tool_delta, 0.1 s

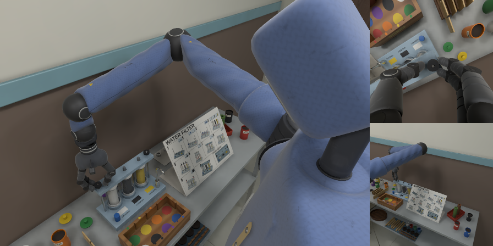R -333 759 640, -1 100 0, -96 -1 -29, 29, tips 0 -27 177, 15 25 178, -15 25 178. Base. Camera 1822, 1 58 81, 100 -2 0

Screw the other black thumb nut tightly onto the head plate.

R499500500500500452501t500499500i500499500m500500500 B500500500
